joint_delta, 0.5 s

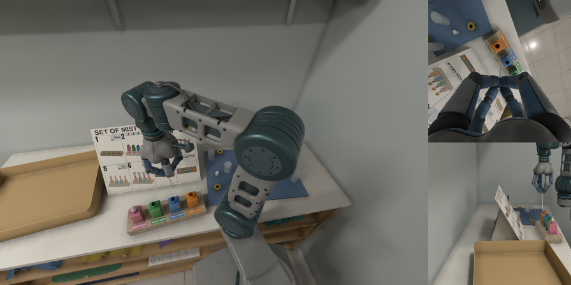R joints -14 -37 -13 111 3 82 -61, 392 240 252, 0 -1 -100, -32 95 -1, 7, tips 0 -12 157, 11 0 156, 0 14 156, -17 0 154. Torso joints 544. Base. Camera 21 149 719, 71 -13 -70, -18 -98 0

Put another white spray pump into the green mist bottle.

R411497550477472472619493t500509496i490500494m500485492r508500496 B500500500
